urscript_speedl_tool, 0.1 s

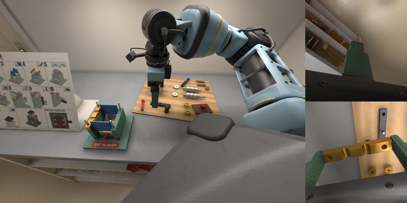R 13 251 301, 0 100 0, 8 0 100, 104. L -433 139 -141, 0 100 0, -89 0 -45, 0. Base. Head -42 44. Camera 387, 0 69 72, 100 0 0

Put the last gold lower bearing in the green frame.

speedl(in_tool([0.226, -0.142, -0.065, 0.00, 0.00, -0.05]), a=5) # right
rq_move(38) # right
speedl(in_tool([0.000, 0.000, 0.000, 0.00, 0.00, 0.00]), a=5) # left
rq_move(255) # left
set_base([0.000, 0.000, 0.00])
set_head([0.00, 0.00])
